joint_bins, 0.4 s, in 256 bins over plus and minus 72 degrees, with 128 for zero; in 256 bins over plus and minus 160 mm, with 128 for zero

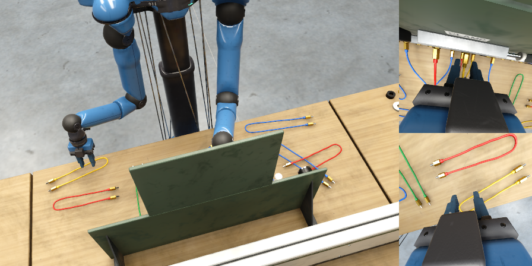R joints 59 -4 122 12 -108 -44, 299 -490 132, 25 -4 -97, -17 -99 0, 37. L joints -20 25 95 -7 -99 17, 617 51 204, 38 0 -93, 0 -100 0, 26. Torso joints 833. Base. Camera 1206 -140 1473, -57 10 -82, 24 97 -6

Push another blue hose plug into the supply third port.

128 128 128 128 128 128 102 121 110 160 125 114 155 102 128 128 128 128
